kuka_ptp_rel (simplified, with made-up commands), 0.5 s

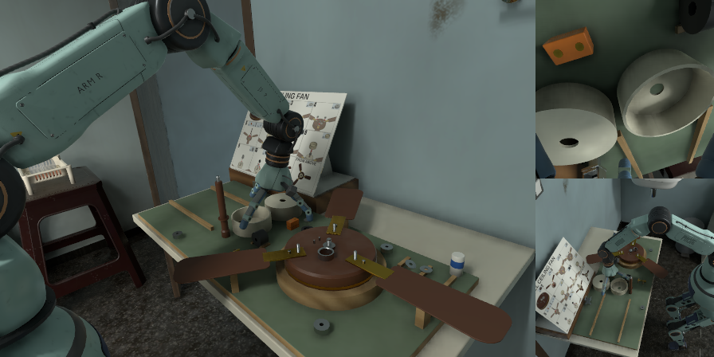R joints 4 46 82 14 53 -137, 526 8 795, -13 19 -97, -54 81 23, 142, tips 0 -110 127, 94 54 130, -94 54 129. Torso joints 239. Base. Camera -80 -509 1198, 72 60 -35, 62 -78 -8

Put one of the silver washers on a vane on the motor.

PTP_REL {A1 0.53, A2 -0.54, A3 0.66, A4 0.01, A5 -0.02, A6 -0.55}
